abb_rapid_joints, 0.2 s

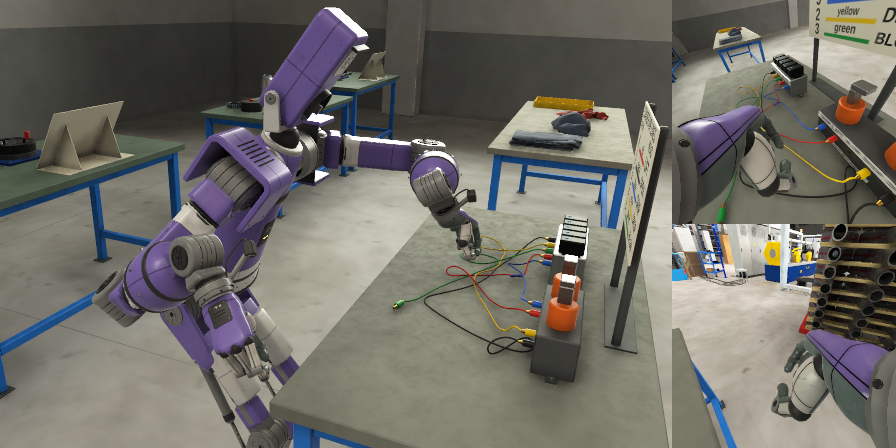R joints -9 36 68 134 54 -82 56, 314 -498 177, 43 26 -87, 51 -86 0, 10, tips 18 29 106, 18 65 108, 6 43 74, -10 40 66. L joints 114 25 -88 104 56 -115 163, 548 94 180, 37 -14 -92, -13 -99 10, 10, tips 18 -29 106, 17 -65 108, 7 -43 74, -10 -40 66. Torso joints 412. Base. Camera 714 -1219 739, -35 87 -35, 93 38 3
T_ROB_R: MoveAbsJ [-8.9,35.6,67.6,133.7,54.5,-81.8,56.4], vmax, fine, tool0;
T_ROB_R: g_MoveTo 10.2;
T_ROB_R: Set_thumb [17.6,29.1,106.4];
T_ROB_R: Set_index [17.6,65.3,108.1];
T_ROB_R: Set_middle [6.2,43.4,73.9];
T_ROB_R: Set_ring [-9.8,39.9,65.9];
T_ROB_L: MoveAbsJ [114.2,24.7,-87.7,103.8,56.5,-115.2,163.0], vmax, fine, tool0;
T_ROB_L: g_MoveTo 10.4;
T_ROB_L: Set_thumb [17.8,-28.8,106.3];
T_ROB_L: Set_index [17.4,-65.2,107.9];
T_ROB_L: Set_middle [6.6,-43.3,73.9];
T_ROB_L: Set_ring [-10.0,-40.0,65.9];
Set_torso [411.9];
Set_base [0.0,0.0,0.0];

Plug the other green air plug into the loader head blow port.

T_ROB_R: MoveAbsJ [-8.9,35.7,67.4,133.8,54.2,-81.9,56.7], vmax, fine, tool0;
T_ROB_R: Set_thumb [17.8,28.7,106.5];
T_ROB_R: Set_index [17.6,65.1,108.0];
T_ROB_R: Set_middle [6.2,43.5,74.1];
T_ROB_R: Set_ring [-9.8,40.4,65.4];
T_ROB_L: MoveAbsJ [114.1,24.8,-87.7,103.7,56.4,-115.0,162.8], vmax, fine, tool0;
T_ROB_L: g_MoveTo 10.8;
T_ROB_L: Set_thumb [17.8,-29.0,106.3];
T_ROB_L: Set_index [17.5,-65.7,107.6];
T_ROB_L: Set_middle [6.6,-43.4,74.1];
T_ROB_L: Set_ring [-10.0,-39.9,65.9];
Set_base [-4.0,-13.6,-0.6];
